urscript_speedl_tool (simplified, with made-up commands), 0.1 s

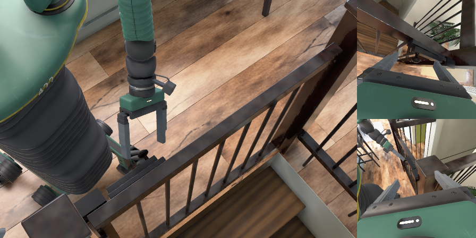R -358 896 206, 81 55 21, 35 -16 -92, 110. L -67 1063 404, 2 74 -67, -71 -47 -53, 110. Camera 1958, 2 91 41, 100 -2 0

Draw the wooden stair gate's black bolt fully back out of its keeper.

right: speedl(in_tool([0.000, 0.000, 0.000, 0.00, 0.00, 0.00]), a=5)
right: rq_move(0)
left: speedl(in_tool([0.060, 0.033, -0.153, 0.00, 0.00, 0.00]), a=5)
left: rq_move(1)
